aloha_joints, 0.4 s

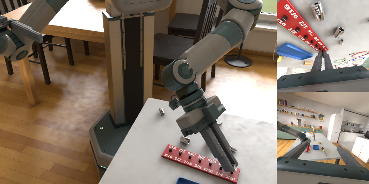R joints -13 40 51 120 -73 64 -38, 484 -493 1089, 84 54 -7, 55 -84 0, 128. L joints 75 -5 -98 61 -146 82 -79, 802 -49 831, 65 28 -70, -41 91 -1, 11. Torso joints 690. Camera 1164 -425 1373, -78 29 -56, 35 94 -1
[1.316, -0.081, -1.706, 1.073, -2.544, 1.434, -1.378, 0.08, -0.230, 0.705, 0.898, 2.089, -1.275, 1.112, -0.671, 1.00, 0.690]

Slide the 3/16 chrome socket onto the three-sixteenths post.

[1.311, -0.081, -1.708, 1.070, -2.545, 1.429, -1.377, 0.00, -0.230, 0.705, 0.899, 2.089, -1.275, 1.112, -0.670, 1.00, 0.690]
